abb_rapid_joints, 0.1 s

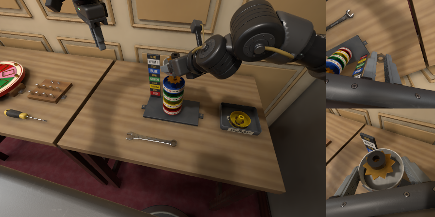R joints 94 10 -77 108 -66 -36 -47, 570 95 263, 60 56 -57, 69 -72 3, 83. L joints 141 30 -136 90 -75 42 101, 538 344 317, 0 0 -100, 59 80 0, 16. Torso joints 696. Base. Head 15 50. Camera 125 19 567, 62 17 -77, 26 -97 0
T_ROB_R: MoveAbsJ [94.1,9.8,-77.5,107.7,-65.8,-36.1,-47.0], vmax, fine, tool0;
T_ROB_R: g_MoveTo 83.3;
T_ROB_L: MoveAbsJ [140.5,30.1,-136.4,90.1,-75.1,41.8,101.1], vmax, fine, tool0;
T_ROB_L: g_MoveTo 16.0;
Set_torso [695.7];
Set_base [0.0,0.0,0.0];
Set_head [14.9,50.2];

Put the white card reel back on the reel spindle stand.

T_ROB_R: MoveAbsJ [92.4,10.0,-78.0,107.8,-64.5,-37.1,-47.9], vmax, fine, tool0;
T_ROB_R: g_MoveTo 80.2;
T_ROB_L: MoveAbsJ [140.6,30.1,-136.4,90.2,-75.1,41.8,101.1], vmax, fine, tool0;
T_ROB_L: g_MoveTo 0.0;
